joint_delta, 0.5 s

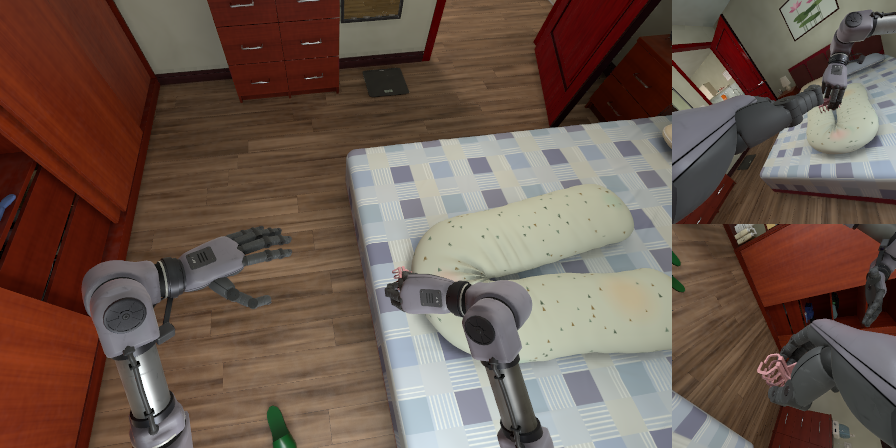R joints -12 13 130 46 -78 -89, 411 -205 867, 59 0 -81, 0 100 0, 34, tips 15 20 124, 23 70 125, 5 69 125, -12 43 56, -28 41 52. L joints 12 5 125 61 -97 -32, 452 105 985, 5 -40 -91, -40 83 -39, 55, tips 92 -65 76, 28 -129 111, 5 -141 113, -19 -136 106, -42 -113 95. Torso joints 462. Base. Head -10 61. Camera 225 -11 1558, 48 -8 -87, -17 -98 0

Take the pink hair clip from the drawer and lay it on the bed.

R500497501497499499484t500512498i500494499m500497499r500500500l500500499 L498502501502503500499t500500500i500500500m500500500r500500500l500500500 B461445333
